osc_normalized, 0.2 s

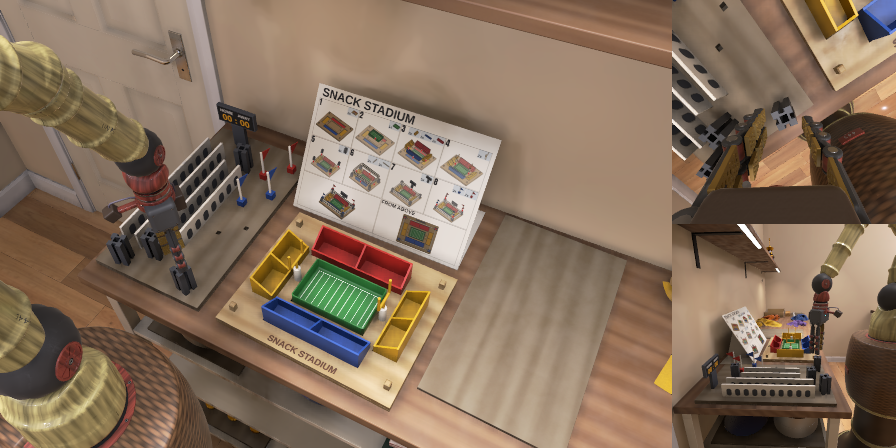R 368 92 131, 1 -1 -100, -52 -86 1, 48. Base. Camera -91 -569 1085, 55 34 -76, 51 -86 -1

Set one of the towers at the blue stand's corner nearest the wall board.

[-0.011, 0.030, -0.014, -0.010, -0.004, -0.003, 0.27, 0.000, 0.000, 0.000]
